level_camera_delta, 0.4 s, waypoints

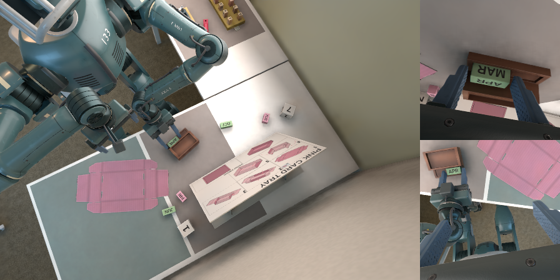R -250 715 207, 0 100 0, -66 0 -75, 110. L -141 1006 266, 41 80 -44, 73 0 68, 58. Base. Camera 1038, 1 97 26, 100 -1 0

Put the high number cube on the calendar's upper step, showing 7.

R500500500 L498488502
